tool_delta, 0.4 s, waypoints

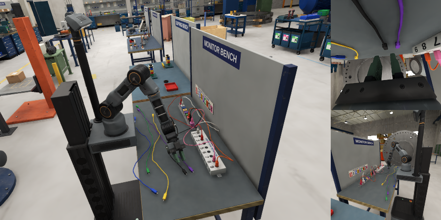R 18 791 840, 30 71 -64, 90 0 43, 24. Base. Camera 853, -4 49 87, 100 8 0

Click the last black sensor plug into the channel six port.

R504500549 B500500500
